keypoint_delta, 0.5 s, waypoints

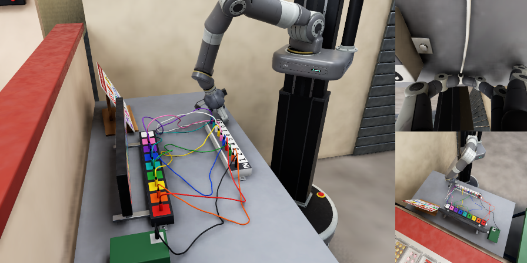R 122 726 1455, 38 91 19, -27 -8 96, 4, tips 0 -15 159, 30 116 165, 0 12 160, -30 100 174. Base. Camera 1535, -1 48 88, 100 1 0

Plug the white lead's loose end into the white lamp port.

R500478501501498501503500492t500519487i500492506m500470478r500498501
